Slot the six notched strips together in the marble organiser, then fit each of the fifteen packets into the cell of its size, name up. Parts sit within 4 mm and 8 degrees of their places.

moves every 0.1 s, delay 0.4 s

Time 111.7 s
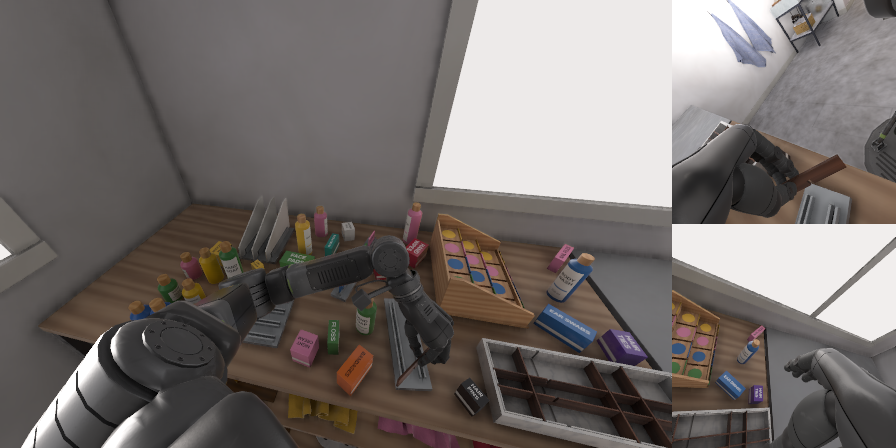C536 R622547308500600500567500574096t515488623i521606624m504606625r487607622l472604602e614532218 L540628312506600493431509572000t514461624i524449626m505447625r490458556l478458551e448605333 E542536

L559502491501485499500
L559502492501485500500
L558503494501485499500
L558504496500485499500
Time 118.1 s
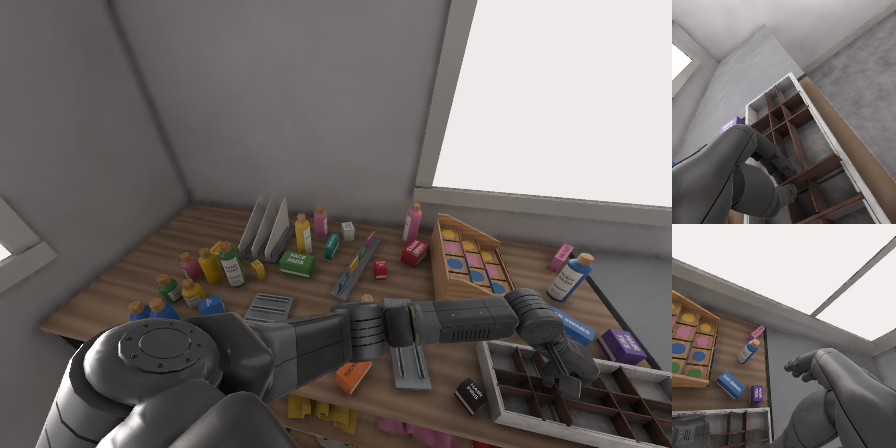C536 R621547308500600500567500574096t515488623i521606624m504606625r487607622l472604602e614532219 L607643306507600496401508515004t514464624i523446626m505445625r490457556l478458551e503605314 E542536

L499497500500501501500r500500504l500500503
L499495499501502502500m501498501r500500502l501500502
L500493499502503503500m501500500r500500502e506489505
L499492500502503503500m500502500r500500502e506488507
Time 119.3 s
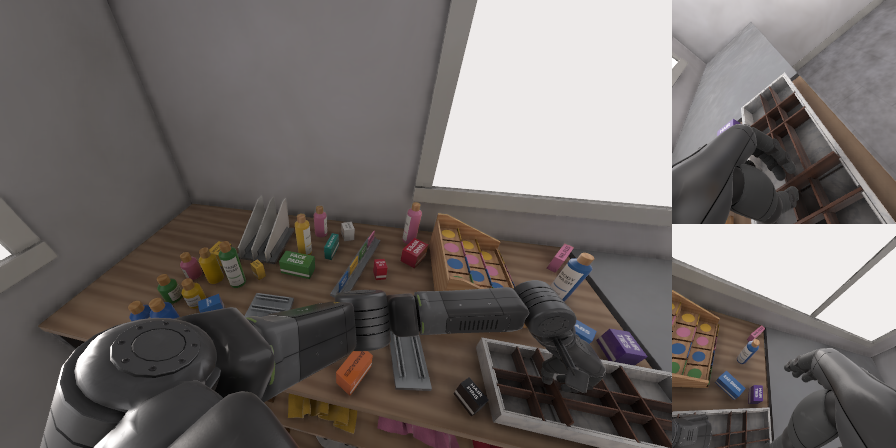C536 R621547308500600500567500574096t515488623i521606624m504606625r487607622l472604602e614532219 L606640306501600499402501521014t515468624i524439626m506439626r490460566l478461559e505600317 E542536

L498503501
L499505500i500501500
L499507500
L498507500m501500500
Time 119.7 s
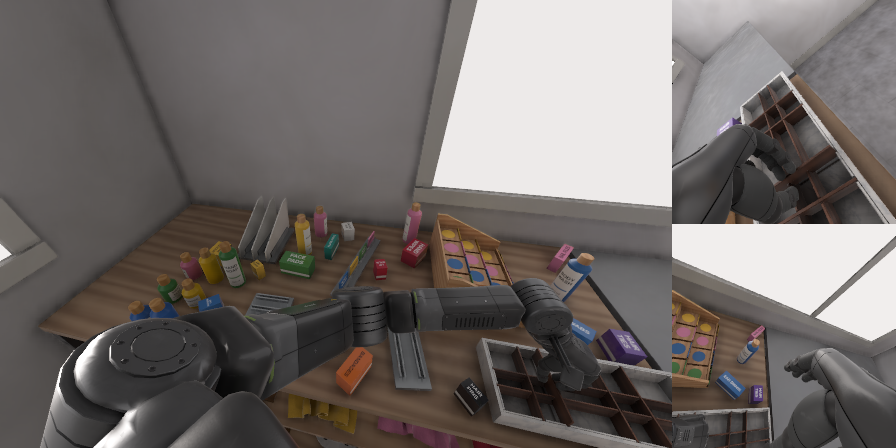C536 R621547308500600500567500574096t515488623i521606624m504606625r487607622l472604602e614532218 L604639306500600500402500522014t515468624i524439626m506439626r490460566l478461559e504600318 E542536

L498507500m501499500
L498506500
L498507500
L498507500i500500499
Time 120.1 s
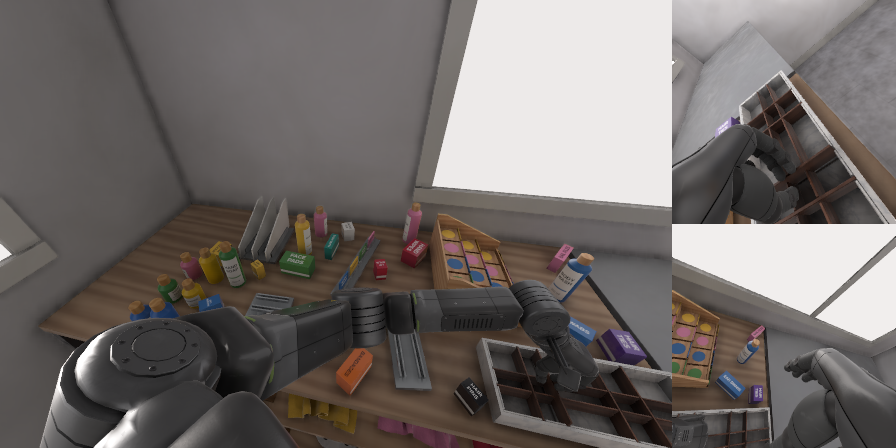C536 R621547308500600500567499574096t515488623i521606624m504606625r487607622l472604602e614532219 L604641307500600500402500522013t515468624i524439626m506440625r490460566l478461559e504601318 E542536

L498505500
L497502500m500498501
L497499501
L498496501m499498502
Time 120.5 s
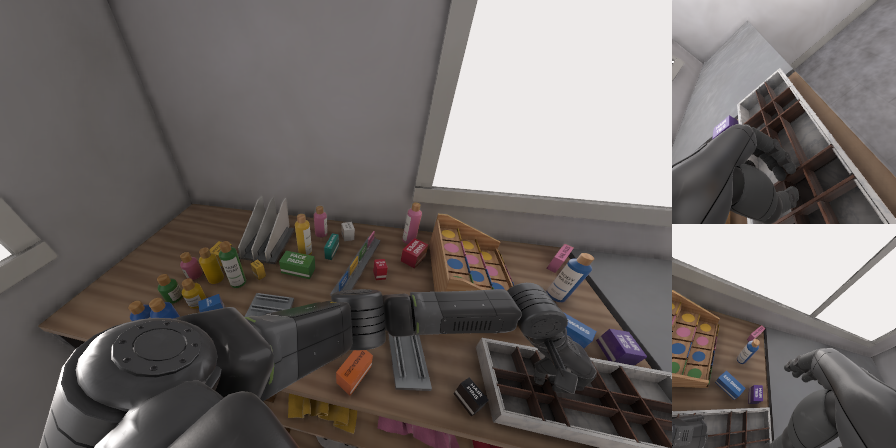C536 R621547308500600500567500574096t515488623i521606624m504606625r487607622l472604602e614532219 L604643307500600500402500522013t515468624i524439626m507440625r490460566l478461559e503601318 E542536

L498495500i500500501m499498502
hold
Lm500501499
hold
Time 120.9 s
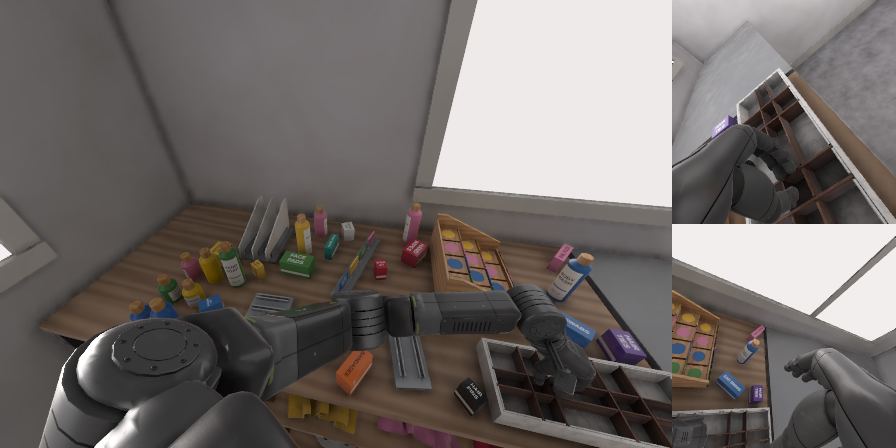C536 R621547308500600500567500574096t515488623i521606624m504606625r487607622l472604602e614532219 L604643307500600500402500522014t515468624i524439625m507439624r490460566l478461559e503601318 E542536

hold
L498488501500498500500t500503500i500497499m500497500
L495475502500496500500t500509500i500491499m500491500
L488458506500493500500t500514500i500486500m500486500
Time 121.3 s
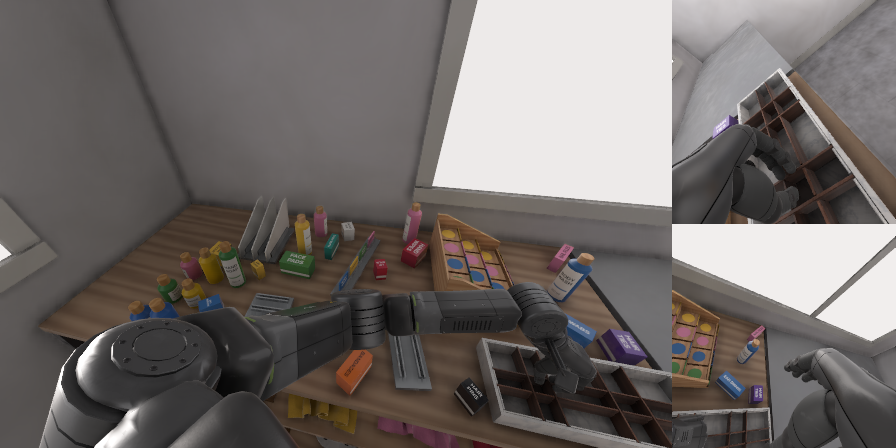C536 R621547308500600500567500574096t515488623i521606624m504606625r487607622l472604602e614532219 L604642307500600500402500521014t515468624i524439626m506439625r490460566l478461559e503601318 E542536

L480451510500491500500t500516500i500484500m500484500
L471450514500490500500t500517500i500483500m500483500
L463455518500490500500t500518500i500483500m500483500
L456460522500490500500i500488500m500488500
L452466524500490500500
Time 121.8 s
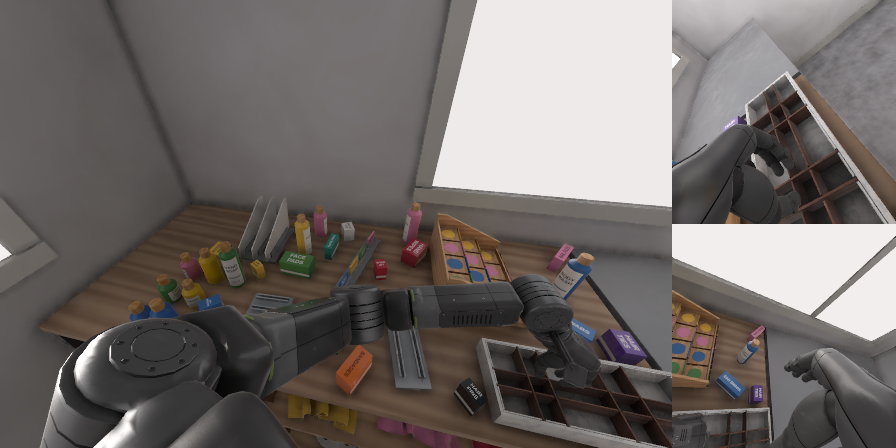C536 R621547308500600500567500574096t515488623i521606624m504606625r487607622l472604602e614532218 L602634307500600500401500517031t515476624i524430625m506430625r490460566l478461559e502599320 E542536

L450472525500490501500e463494524
L449476525500491501500
L447479526500491501500
L446482526499491501500
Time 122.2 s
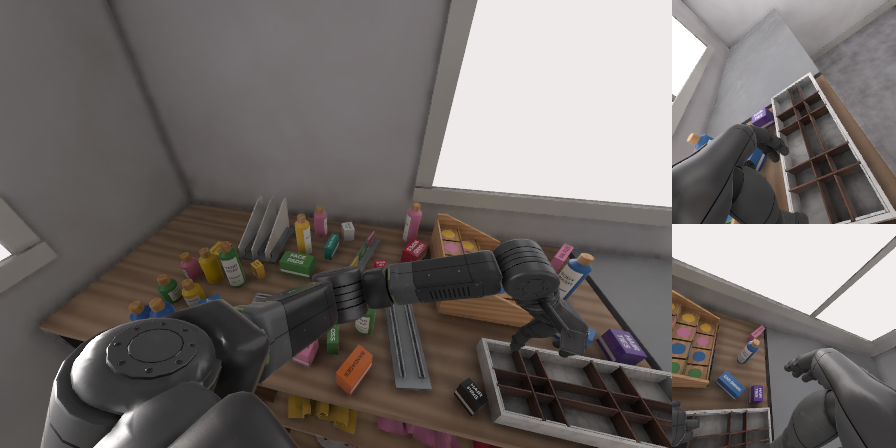C536 R621547308500600500567500574096t515488623i521606624m504606625r487607622l472604602e614532218 L590617314501600500400501504073t515497624i524409625m506409625r490460566l478461559e494597329 E542536

L445484527500491501500
L446486527500491501500
L446488526500491500500
L445489527500491500500
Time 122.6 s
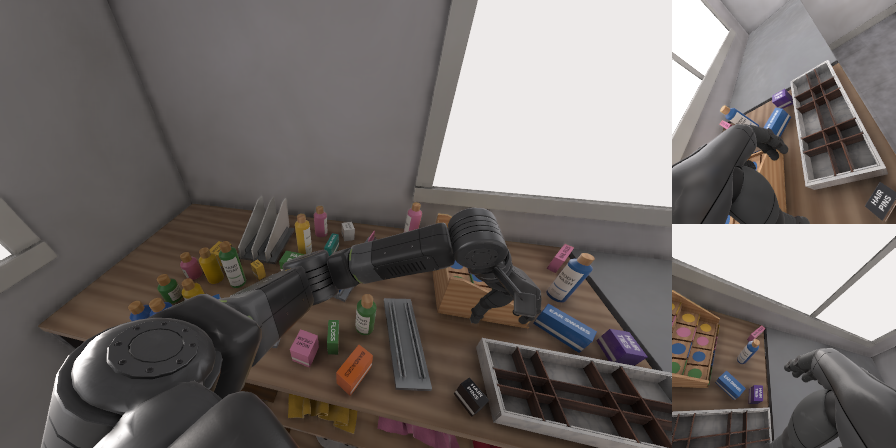C536 R621547308500600500567500574096t515488623i521606624m504606625r487607622l472604602e614532218 L571607323501600500400501491077t515499624i524408625m506408625r490460566l478461559e479595337 E542536

L445490526500491501500
L445491527499491501500
L445492527499491501500
L445493527500491500500
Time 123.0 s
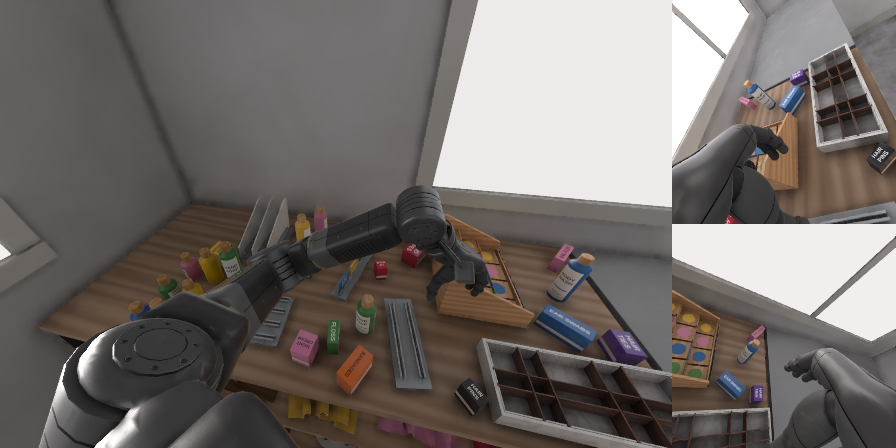C536 R621547308500600500567500574096t515488623i521606624m504606625r487607622l472604602e614532218 L551602334500600500402501478077t515499624i524408625m506407625r490460566l478461559e460593342 E542536

L445493527500491500500
L445494526500491501500
L445495527500491501500
L447497525500491501500
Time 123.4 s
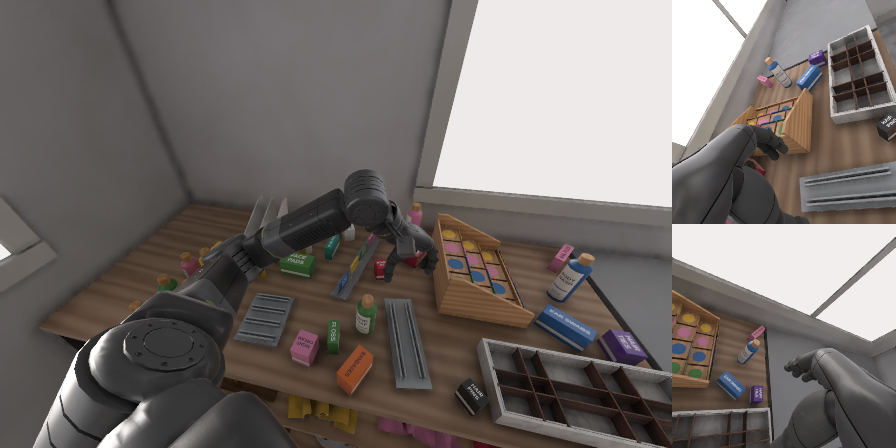C536 R622547308500600500567500574096t515488623i521606624m504606625r487607622l472604602e614532218 L530599344500600500406500467077t515499624i524408625m506407625r490460566l478461559e439589342 E542536

L457498521500493500500
L468498515500495500500e460437480
L476498511500496500500e470414480
L477497510500496501500
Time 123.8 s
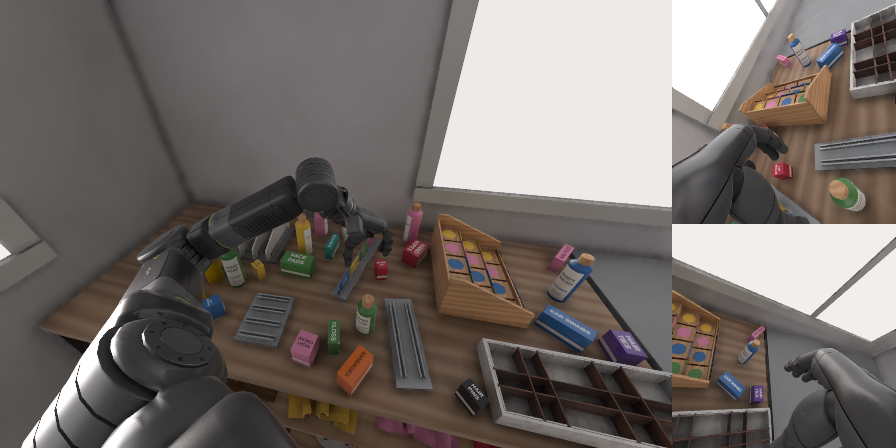C536 R622547308500600500567500574096t515488623i521606624m504606625r487607622l472604602e614532218 L506597356500600500411500454077t515499624i524408625m506407625r490460566l478461559e410575334 E542536

L471498514500495500500
L460499520501493500500
L449499526501491500500
L445500527500491500500
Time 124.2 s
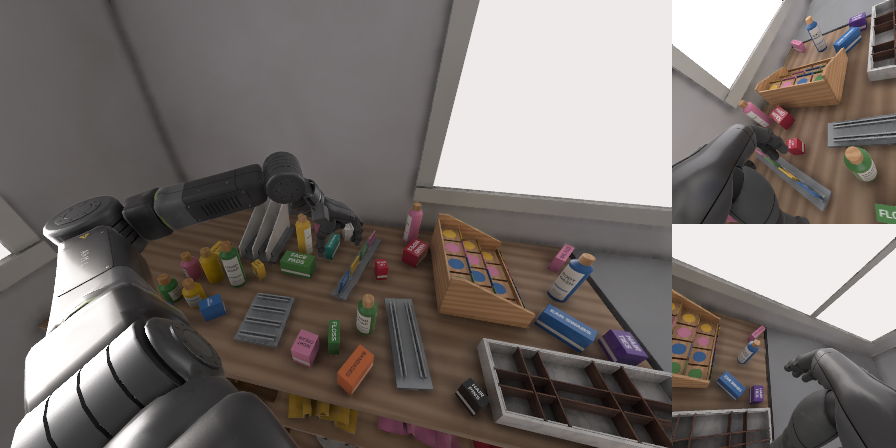C536 R622547308500600500567500574096t515488623i521606624m504606625r487607622l472604602e615532218 L495596362500600500414500449077t515499624i524408625m506407625r490460566l478461559e399556328 E542536

L444501527500491500500
L445503527500491500500
L446503526500491500500
L447505526500491500500
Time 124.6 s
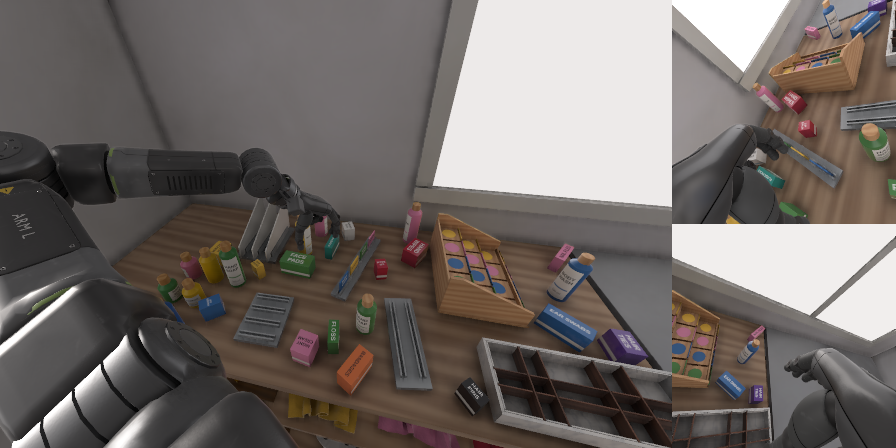C536 R622547308500600500567500574096t515488623i521606624m504606625r487607622l472604602e614532219 L480596369500600500419500442077t515499624i524408625m506407625r490460566l478461559e394530318 E542536

L446506526500491501500
L447507526500491501500
L447508526500491501500
L447510527500490500500
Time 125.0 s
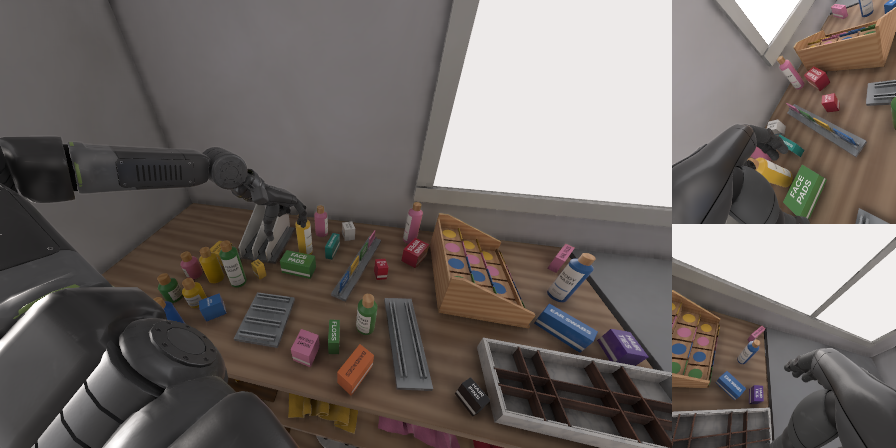C536 R622546308500600500567499574096t515488623i521606624m504606625r487607622l472604602e615532219 L460597380501600500426500432077t515499624i524408625m506407625r490460566l478461559e391527310 E542536

L447513526500490500500
L448514526501491501500
L449517525501491501500
L450520525500490501500
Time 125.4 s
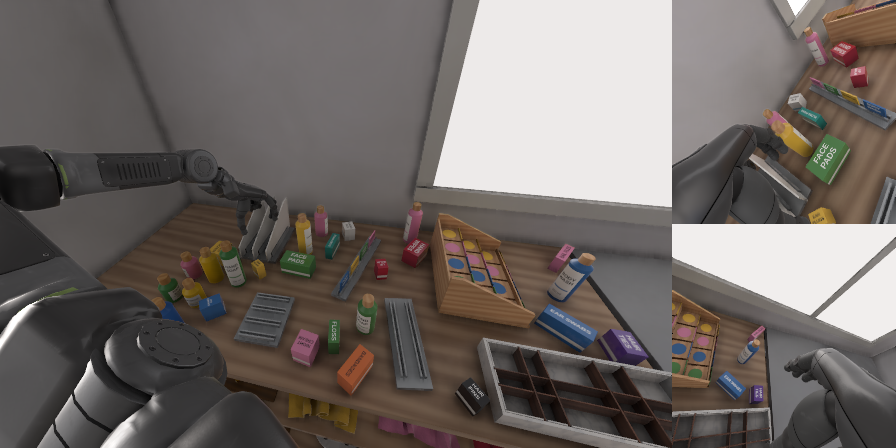C536 R622546308500600500567499574096t515488623i521606624m504606625r487607622l472604602e615532218 L439600390500600500435500424077t515499624i524408625m506407625r490460566l478461559e388530307 E542536

L452525524500490500500
L455530523500490501500
L458536521501490501500
L464543518501490501500
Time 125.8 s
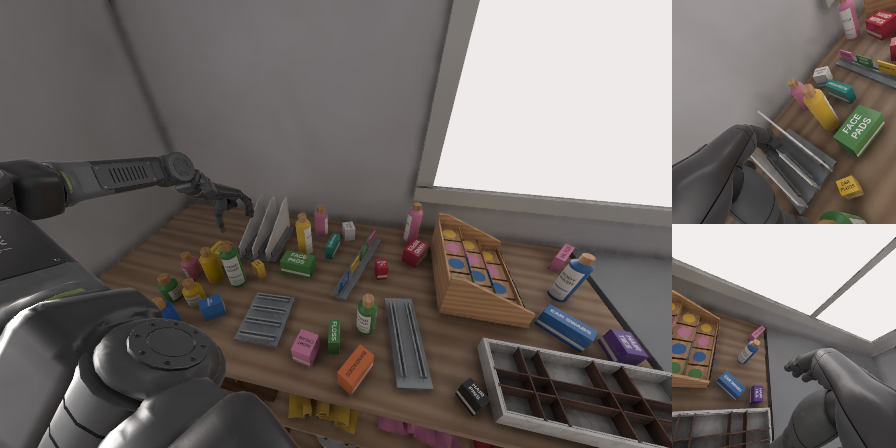C536 R622546308501600500567499574096t515488623i521606624m504606625r487607622l472604602e615532218 L419606401500600500445500417077t515499624i524408625m506407625r490460566l478461559e388536309 E542536

L474544513501491501500
L484541508500492501500
L492532503500493500500
L496523501500495500500
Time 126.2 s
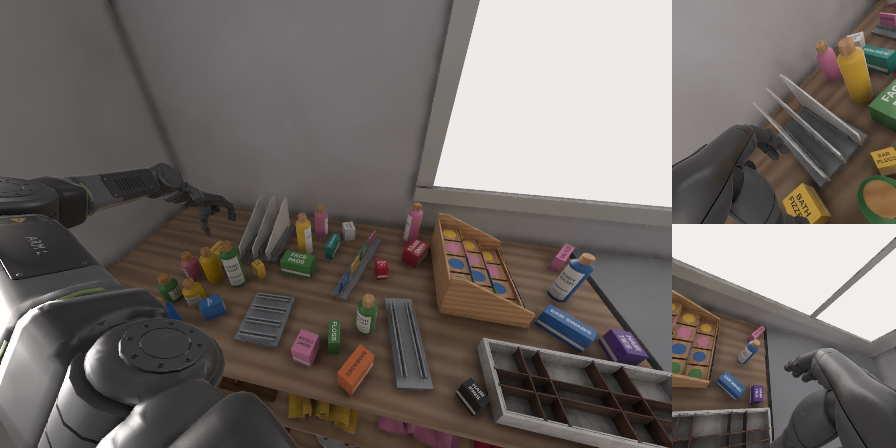C536 R622546308501600500567499574096t515488623i521606624m504606625r487607622l472604602e615532218 L401618410500600499457500410077t515499624i524408625m506407625r490460566l478461559e390545316 E542536

L498513499
L499505499
hold
hold
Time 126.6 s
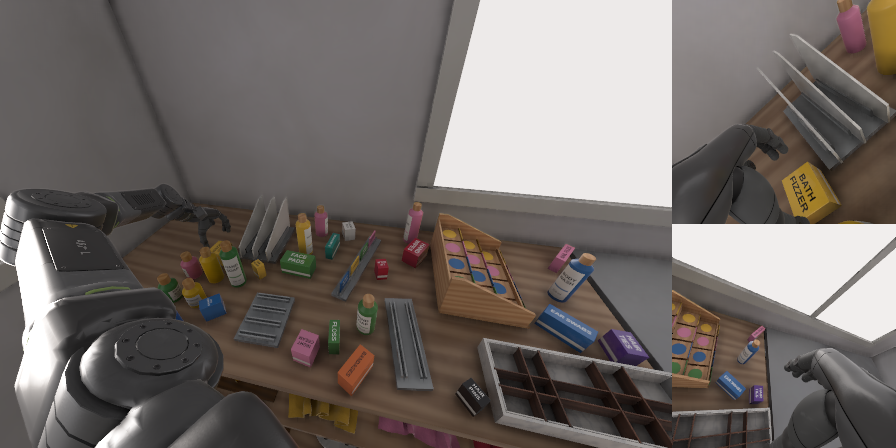C536 R622546308501600500567499574096t515488623i521606624m504606625r487607622l472604602e615532218 L393633414500600500467500406077t515499624i524408625m506407625r490460566l478461559e394553322 E542536

hold
hold
L502498499
L503498498
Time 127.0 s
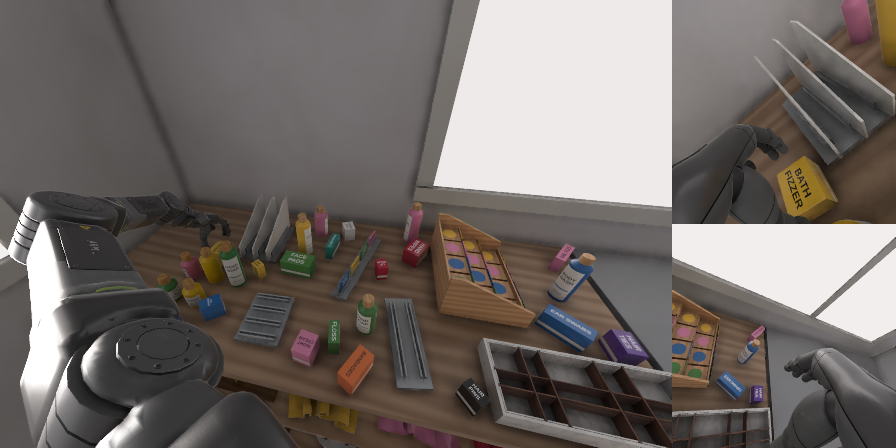C536 R622546308500600500567499574096t515488623i521606624m504606625r487607622l472604602e615532218 L392637414500600500469500405077t515499624i524408625m506407625r490460566l478461559e396554324 E542536

L503498498
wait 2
L500505500501499501500
L499511501501498501500
L499516500
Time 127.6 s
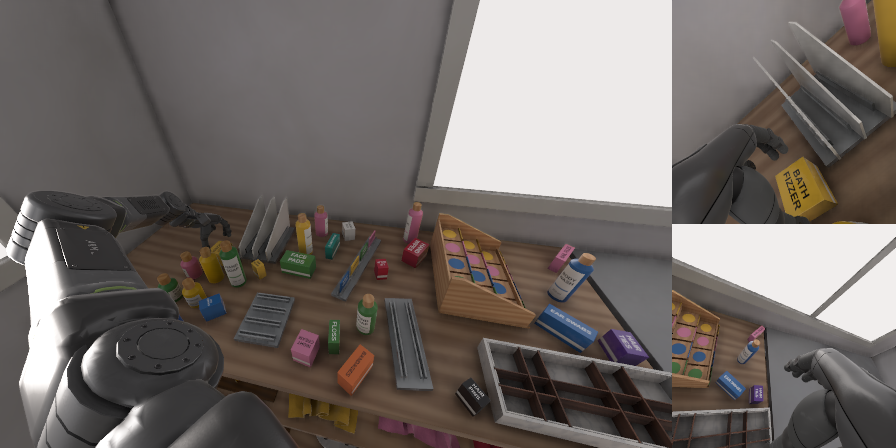C536 R622546308500600500567499574096t515488623i521606624m504606625r487607622l472604602e615532218 L393637414500600500469500405077t515499624i524408625m506407625r490460566l478461559e395554323 E542536

L500515500500499500500
L500511499
L501507499
hold
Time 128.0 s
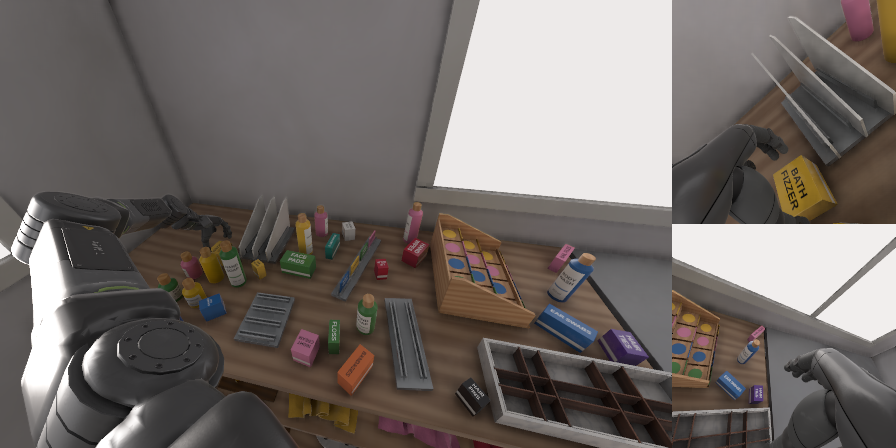C536 R622546308501600500567499574096t515488623i521606624m504606625r487607622l472604602e615532218 L392641414500600500470500405077t515499624i524408625m506407625r490460566l478461559e396556325 E542536

hold
hold
Lt500496500i500504500m500503500
Lt500490500i500509500m500509500
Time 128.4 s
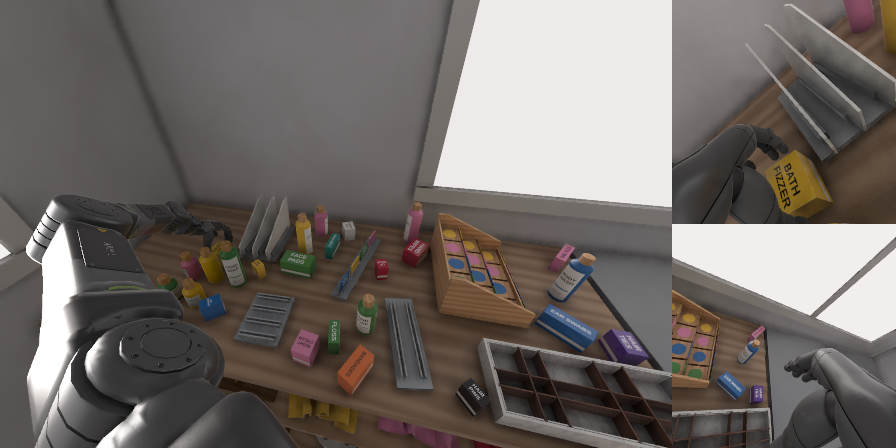C536 R622546308500600500567499574096t515488623i521606624m504606625r487607622l472604602e615532218 L392645414500600500471500404077t515499624i524408625m506407625r490460566l478461559e398558326 E542536

Lt500487500i500513500m500512500
Lt500498500i500501500m500501500
Lt501496500i500501500m501500500r500500499l501500499
Lt501491500i499503500m500502500r500500497l501500497
L501497499t501487499i499507500m500506499
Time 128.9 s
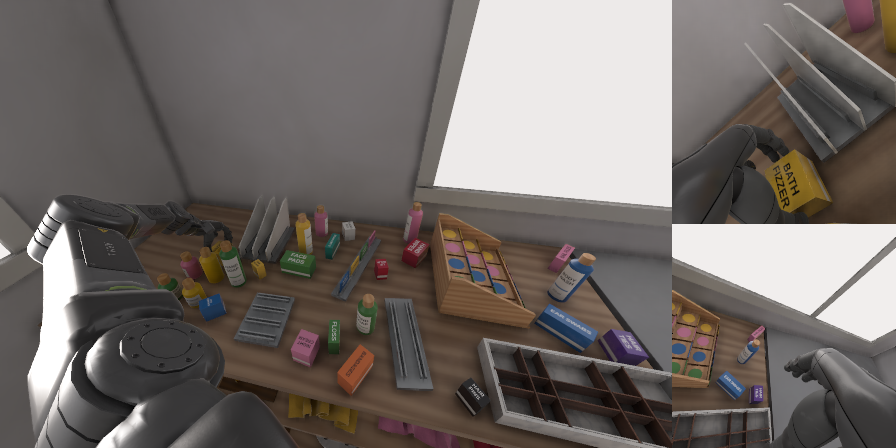C536 R622546308500600500567499574096t515488623i521606624m504606625r487607622l472604602e615532218 L392645414500600500471500404064t515493624i524414625m506414625r490460566l478461559e398558326 E542536

L501491499t500489499r500500497l501500497
L501482499t500489499i500508500m500506499r500500497
L503470499500503500500t500489499r500500497l500500498
L507461498499506500500r500500497l500500498
L517452496497510500500r500500497l500500498
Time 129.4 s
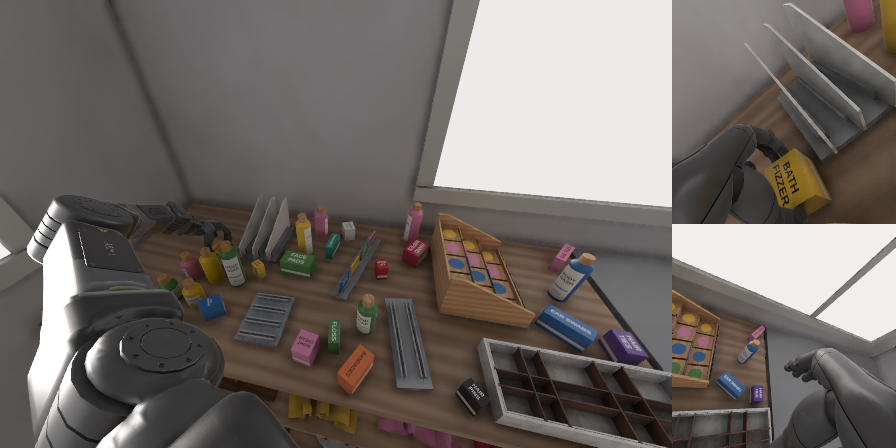C536 R622546308500600500567499574096t515488623i521606624m504606625r487607622l472604602e615532218 L392645414500600500471500404058t515489624i524416625m506416625r490460564l479461557e398558326 E542536

L526449495494511500500
L537453492492511500500t501488499r500499498l500499498
L544459490491511500500
L551467488490511500500
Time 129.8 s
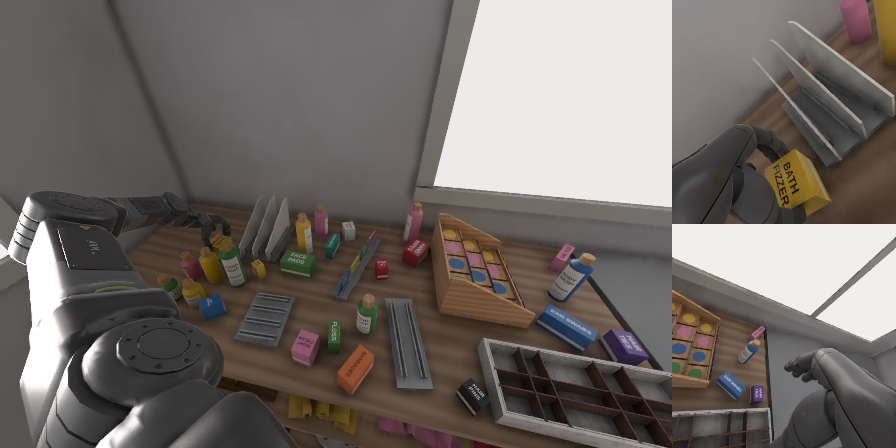C536 R622546308501600500567499574096t515488623i521606624m504606625r487607622l472604602e615532218 L393635414500600500467500406057t514489624i524417626m506416625r490460560l479461554e395554323 E542536

L554473486489511499500r499499499l500499499
L557479484489511498500
L558483483489511498500
L558487482490511498500r500498499l500499500
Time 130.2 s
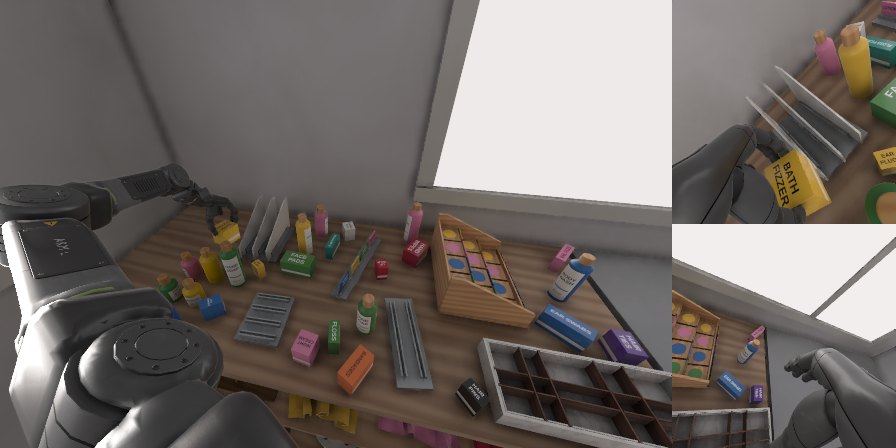C536 R622546308501600500567499574096t515488623i521606624m504606625r487607622l472604602e615532218 L406618411499600491454492412057t514489624i524417626m506416625r490460557l479460552e393549320 E542536

L560490480491511498500
L559492479492510497500
L558493478493510497500
L558495477494510497500
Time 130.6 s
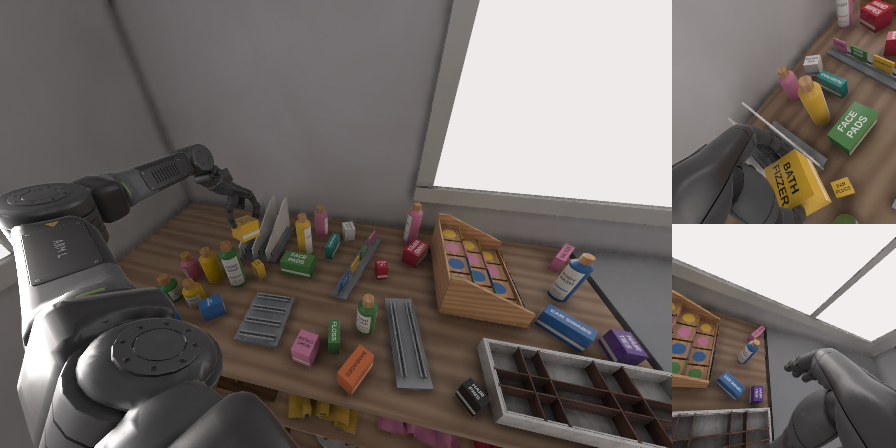C536 R622546308501600500567499574096t515488623i521606624m504606625r487607622l472604602e615532218 L426610406498597478442481421057t514489624i524417626m506416625r490459557l478459551e395551323 E542536

L558497476495510497500
L558498476497509496500
L558499475498509496500
L558499474500510495500
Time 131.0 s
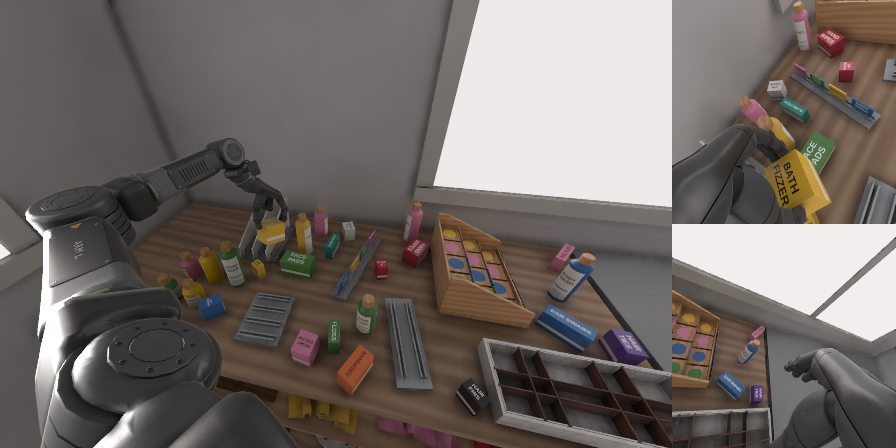C536 R622547308500600500567500574096t515488623i521606624m504606625r487607622l472604602e615532218 L449607398497594467431474432057t514489624i524417626m506416625r490457556l478458551e400555328 E542536

L557500473501510496500
L556501473502510496500e517508511
L556502473503509496500
L556502472505510495500
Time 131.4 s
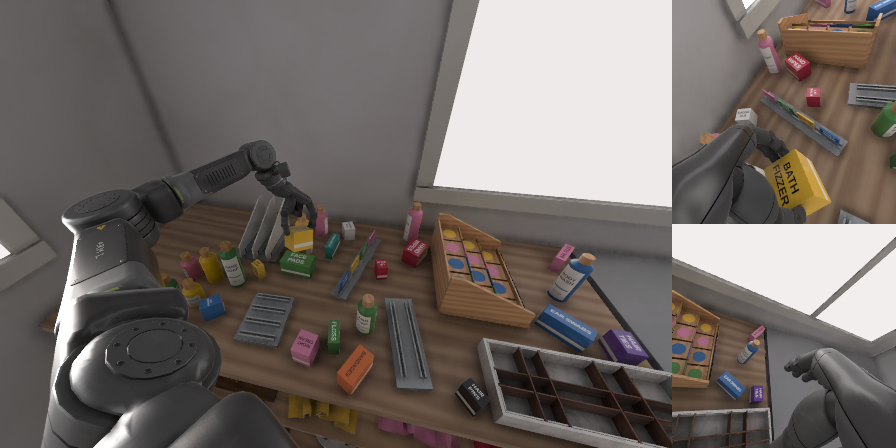C536 R622547308500600500567500574096t515488623i521606624m504606625r487607622l472604602e615532218 L471606389496593463422475443057t514488624i524417626m506416625r490457556l478458551e405560333 E542536

L556503471505510495500
L556504470506510496500
L555504470507509497500
L555505470508510497500
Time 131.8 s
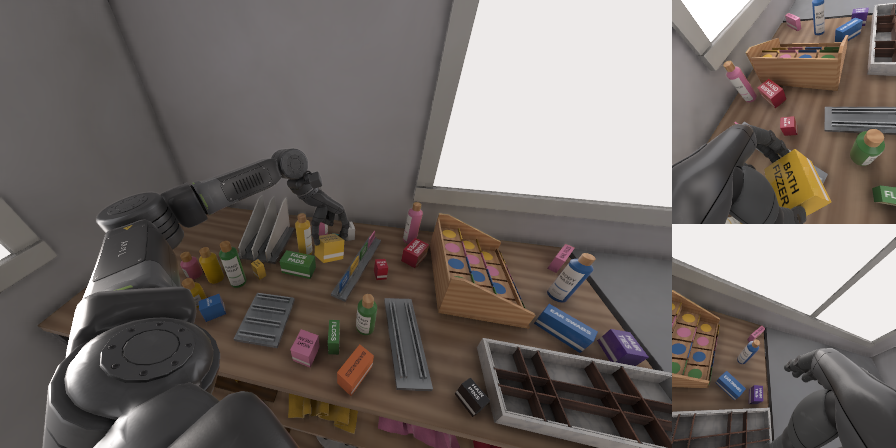C536 R622547308500600500567500574096t515488623i521606624m504606625r487607622l472604602e615532218 L492607379496594466414480454057t514489624i524417626m506416625r490457556l478458551e412563338 E542536

L554505470508510496500
L554506469508510496500t502488499
L554506468508510497500e540512509
L554507467507510498500e544511508
